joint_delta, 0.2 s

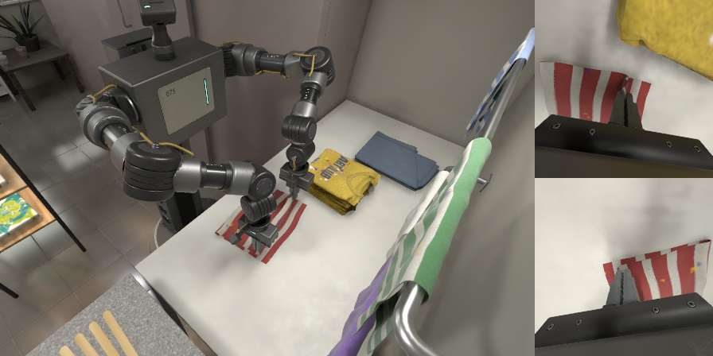R joints 104 15 -121 89 -63 14 68, 568 -156 871, 0 0 -100, -100 -9 0, 2. L joints 104 9 -118 93 -63 12 89, 534 91 869, 1 -1 -100, 100 9 0, 2. Torso joints 688. Base. Camera 852 -518 1649, -41 56 -72, 78 62 4

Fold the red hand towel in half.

R531517520554477508527498 L524509522543482509530498 B500500500
